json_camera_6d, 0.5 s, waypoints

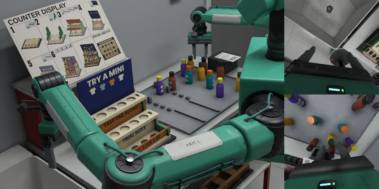R 286 -188 2049, 9 89 46, -98 -2 22, 43. L -227 164 1193, 8 88 46, 32 -46 83, 110. Base. Camera 939, -8 -88 -46
{"right": {"position": [0.286, -0.188, 2.049], "rotation": [-0.202, 0.465, -0.862, -0.975, -0.015, 0.220], "gripper": 0.043}, "left": {"position": [-0.227, 0.164, 1.193], "rotation": [-0.944, -0.079, 0.320, 0.319, -0.461, 0.828], "gripper": 0.110}, "base": [0.000, 0.000, 0.000]}

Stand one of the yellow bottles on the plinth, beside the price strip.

{"right": {"position": [0.287, -0.180, 2.054], "rotation": [-0.202, 0.469, -0.860, -0.975, -0.016, 0.221], "gripper": 0.043}, "left": {"position": [-0.227, 0.163, 1.193], "rotation": [-0.944, -0.080, 0.319, 0.319, -0.462, 0.827], "gripper": 0.110}, "base": [0.000, 0.000, 0.001]}
